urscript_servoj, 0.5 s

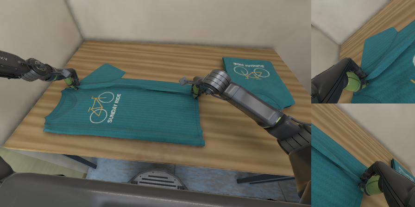R joints 50 37 -58 110 -150 84 -122, 516 -141 17, 2 1 -100, 100 1 2, 2, tips 15 36 125, 21 54 127, 4 52 126, -13 47 122, -28 56 110. L joints -48 133 -3 92 -20 0 153, 514 460 17, 2 0 -100, -100 -1 -2, 2, tips 15 -34 126, 21 -50 126, 4 -51 126, -13 -47 122, -28 -49 109. Torso joints 347. Base. Head 6 54. Camera 93 8 506, 58 6 -81, 10 -100 0
servoj([0.8807, 0.6509, -1.0121, 1.9184, -2.6157, 1.4607, -2.1346]) # right
rq_move(249) # right
set_thumb([0.015, 0.036, 0.125]) # right
set_index([0.021, 0.054, 0.127]) # right
set_middle([0.004, 0.052, 0.126]) # right
set_ring([-0.013, 0.047, 0.122]) # right
set_little([-0.028, 0.056, 0.110]) # right
servoj([-0.8429, 2.3129, -0.0541, 1.6052, -0.3453, -0.0042, 2.6657]) # left
rq_move(251) # left
set_thumb([0.015, -0.034, 0.126]) # left
set_index([0.021, -0.050, 0.126]) # left
set_middle([0.004, -0.051, 0.126]) # left
set_ring([-0.013, -0.047, 0.122]) # left
set_little([-0.028, -0.049, 0.109]) # left
set_torso([0.347])
set_base([0.000, 0.000, 0.0000])
set_head([0.0981, 0.9501])

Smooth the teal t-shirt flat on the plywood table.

servoj([0.8752, 0.6534, -1.0160, 1.9167, -2.6132, 1.4599, -2.1351]) # right
rq_move(255) # right
set_thumb([0.021, 0.080, 0.100]) # right
set_index([0.018, 0.026, 0.113]) # right
set_middle([0.005, 0.038, 0.118]) # right
set_ring([-0.013, 0.048, 0.122]) # right
set_little([-0.028, 0.049, 0.109]) # right
servoj([-0.8505, 2.3111, -0.0546, 1.6060, -0.3447, -0.0020, 2.6642]) # left
rq_move(255) # left
set_thumb([0.022, -0.082, 0.098]) # left
set_index([0.017, -0.024, 0.112]) # left
set_middle([0.006, -0.036, 0.118]) # left
set_base([0.000, 0.000, 0.0001])
